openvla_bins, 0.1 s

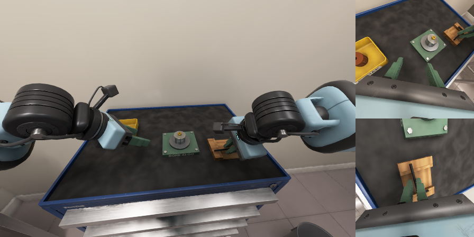R 176 103 408, -7 53 85, -14 -84 52, 11. L -120 56 366, 47 32 82, 72 40 -57, 60. Base. Head -6 35. Camera 350, 0 -82 -58

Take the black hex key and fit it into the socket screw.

128 128 130 128 128 128 25 128 128 128 128 128 128 140 128 128 128 128 128
